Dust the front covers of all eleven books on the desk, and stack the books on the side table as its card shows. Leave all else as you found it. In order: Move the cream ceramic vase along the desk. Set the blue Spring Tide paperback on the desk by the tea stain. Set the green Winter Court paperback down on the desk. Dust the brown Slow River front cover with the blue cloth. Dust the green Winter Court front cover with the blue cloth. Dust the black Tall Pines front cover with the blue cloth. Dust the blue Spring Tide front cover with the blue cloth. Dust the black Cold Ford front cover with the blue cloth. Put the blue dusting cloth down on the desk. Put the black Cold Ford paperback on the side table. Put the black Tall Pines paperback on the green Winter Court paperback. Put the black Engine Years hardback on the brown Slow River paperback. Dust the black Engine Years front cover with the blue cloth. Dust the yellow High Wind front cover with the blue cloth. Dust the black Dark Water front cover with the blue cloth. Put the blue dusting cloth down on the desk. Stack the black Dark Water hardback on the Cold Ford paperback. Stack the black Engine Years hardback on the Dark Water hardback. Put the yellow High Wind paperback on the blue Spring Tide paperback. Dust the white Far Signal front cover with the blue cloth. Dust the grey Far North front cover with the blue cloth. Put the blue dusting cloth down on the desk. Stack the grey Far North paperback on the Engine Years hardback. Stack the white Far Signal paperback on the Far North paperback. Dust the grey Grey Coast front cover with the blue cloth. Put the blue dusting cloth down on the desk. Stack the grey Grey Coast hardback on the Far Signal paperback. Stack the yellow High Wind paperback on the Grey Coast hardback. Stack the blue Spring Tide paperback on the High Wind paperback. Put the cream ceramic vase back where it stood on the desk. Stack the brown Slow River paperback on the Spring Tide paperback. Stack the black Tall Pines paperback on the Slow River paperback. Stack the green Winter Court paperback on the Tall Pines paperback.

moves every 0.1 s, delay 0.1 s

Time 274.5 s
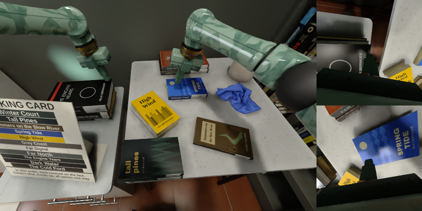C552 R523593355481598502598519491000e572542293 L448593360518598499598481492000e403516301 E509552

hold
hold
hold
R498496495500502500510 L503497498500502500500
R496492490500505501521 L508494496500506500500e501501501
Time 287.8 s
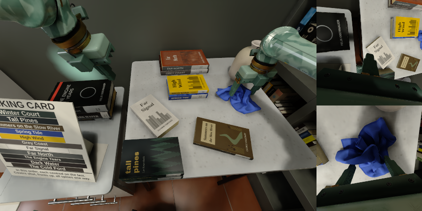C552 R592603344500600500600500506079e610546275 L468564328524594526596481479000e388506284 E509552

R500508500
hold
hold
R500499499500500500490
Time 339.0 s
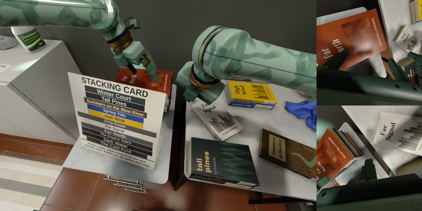C552 R528582322498594533579522442000e598541284 L491577345539592505570474434110e409513303 E509552

hold
R505499497500501501500 L507499498500501500500
R511500493499503501500 L515499496500503500500
R520500488498505502500 L529499493499506500500
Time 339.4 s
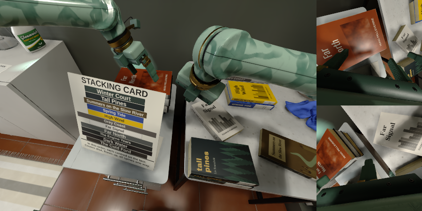C552 R529581322498594533578522442000e599541284 L492577345539592505570474433110e410513303 E509552

R528500483497507503500 L540499490499508500500
R533500480496509504500 L547499488499509501500
R534500479495509504500 L550499488499509501500e542499510
R534500479495509504500 L550499488499510500500e545501509
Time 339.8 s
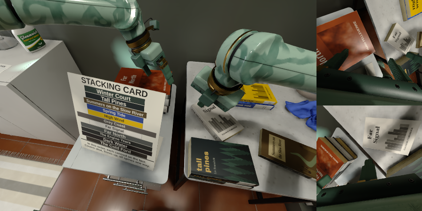C552 R539582315497595530571523434000e609540277 L506577341539592499562473427110e422514307 E509552

R535501479496510504500 L550500488499510500500e545503506
R534504479496510504500 L549504487499510500500
R533508479496509504500 L549508487499509500500
R532515479495509504500 L547515488499509500500
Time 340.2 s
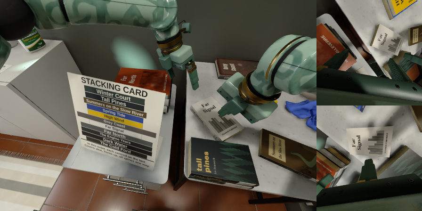C552 R555583306494597525559523422000e624541260 L530578335537593491550472418110e446517311 E509552

R530521481496508504500 L544520490499509500500
R527525483496507503500 L540525491500508500500
R524525484497507503500 L535526491500507500500e538530494
R518520488498505502500 L526521493500505500500
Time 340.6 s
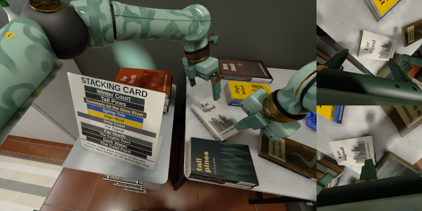C552 R566591299492597521549522416000e631544248 L546586331535593485541471413110e461525310 E509552

R511513492499503501500 L516514496500503500500
R505506496 L507506499
hold
hold
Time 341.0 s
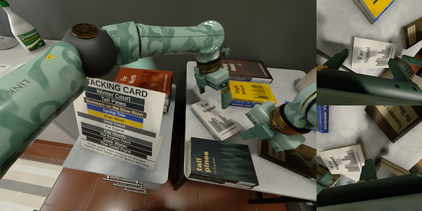C552 R572597295491598519544521413000e633546240 L554592328534592482536470412110e470532307 E509552

hold
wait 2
L499500501
hold
L499499500
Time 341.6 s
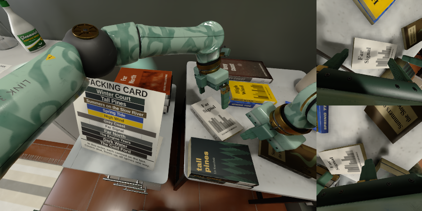C552 R572597295491598519544521413000e634546240 L554593329534592483536470412110e470532307 E509552

hold
hold
R500505501 L500506497
R500512502 L499514496
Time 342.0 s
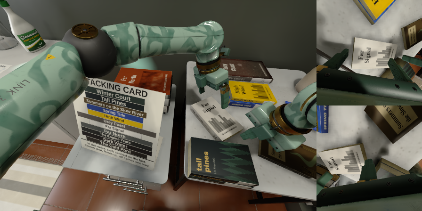C552 R572597295491598519544521413000e634546240 L554592329534592483536470412110e470532307 E509552

R500519501 L499521496
R500521500 L500522497
R499520501 L501520497
R498515503 L502516496
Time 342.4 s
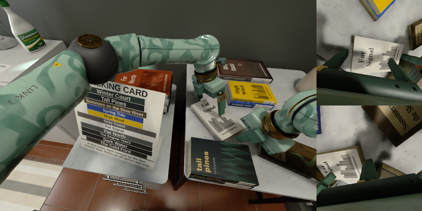C552 R572606296491598519544521413000e633549240 L554601327534592483536470412110e470537307 E509552

R496508506 L503509493
R496502508 L504502491
R496499509 L504499491
R496499507 L504499491
